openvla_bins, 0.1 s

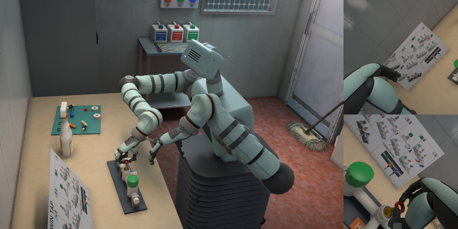R -178 191 1353, -8 86 51, -91 14 -39, 7, tips 15 25 91, 15 53 92, 5 37 55. L -12 132 1052, -7 86 51, 96 -8 28, 81, tips 13 10 103, 18 -89 104, 3 -90 105. Base. Camera 973, 8 -86 -50

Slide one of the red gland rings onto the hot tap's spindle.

128 128 128 128 128 128 14 128 128 128 128 128 128 128 128 129 128 128 128 128 128 128 255 128 128 128 128 128 128 128 128 128 128 128 128
